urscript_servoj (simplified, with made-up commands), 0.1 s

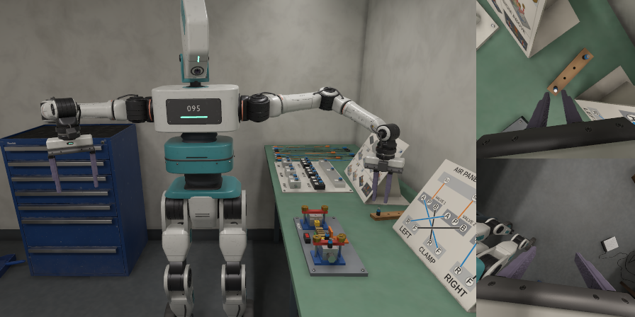R joints 92 83 -82 123 -84 98 15, 345 -370 209, 0 0 -100, 44 -90 0, 100. L joints 76 112 -97 82 -81 71 -63, 184 704 85, 0 0 -100, 50 86 0, 30. Torso joints 394. Base. Camera 1342 191 602, -96 -2 -29, -2 100 -2
right: servoj([1.6077, 1.4519, -1.4361, 2.1510, -1.4731, 1.7129, 0.2551])
right: rq_move(55)
left: servoj([1.3260, 1.9576, -1.6996, 1.4263, -1.4206, 1.2335, -1.0912])
left: rq_move(196)
set_torso([0.394])
set_base([0.000, 0.000, 0.0000])

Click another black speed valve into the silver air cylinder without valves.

right: servoj([1.6078, 1.4507, -1.4360, 2.1506, -1.4730, 1.7133, 0.2558])
left: servoj([1.3211, 1.9403, -1.7377, 1.4166, -1.4102, 1.1918, -1.0907])
